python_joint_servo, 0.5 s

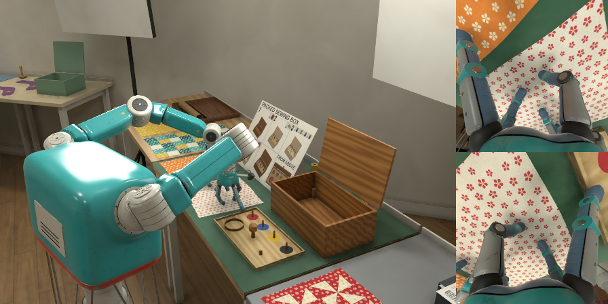R joints 111 28 -111 78 -62 62 72, 512 -62 14, 0 -1 -100, -98 19 0, 33, tips 0 -23 123, 92 0 112, 0 23 123, -90 0 114. L joints 108 25 -112 62 -56 66 36, 568 79 16, 0 -1 -100, 98 -19 0, 32, tips 0 23 123, 96 0 108, 0 -23 123, -96 0 108. Torso joints 329. Base. Camera -432 -1095 825, 62 67 -40, 73 -69 -3
right.servo_j([1.935, 0.486, -1.930, 1.365, -1.081, 1.086, 1.251])
right.gripper.move(0.033)
right.move_thumb(0.000, -0.023, 0.123)
right.move_index(0.092, 0.000, 0.112)
right.move_middle(0.000, 0.023, 0.123)
right.move_ring(-0.090, 0.000, 0.114)
left.servo_j([1.886, 0.429, -1.959, 1.073, -0.977, 1.148, 0.633])
left.gripper.move(0.032)
left.move_thumb(0.000, 0.023, 0.123)
left.move_index(0.096, 0.000, 0.108)
left.move_middle(0.000, -0.023, 0.123)
left.move_ring(-0.096, 0.000, 0.108)
torso.move(0.329)
base.move(0.000, 0.000, 0.000)

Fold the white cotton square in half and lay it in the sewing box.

right.servo_j([1.926, 0.480, -1.934, 1.360, -1.086, 1.078, 1.252])
right.gripper.move(0.034)
right.move_thumb(0.000, -0.024, 0.123)
right.move_index(0.098, 0.000, 0.107)
right.move_ring(-0.094, 0.000, 0.110)
left.servo_j([1.875, 0.424, -1.962, 1.069, -0.982, 1.139, 0.632])
left.gripper.move(0.033)
left.move_index(0.096, 0.000, 0.109)
left.move_ring(-0.096, 0.000, 0.109)
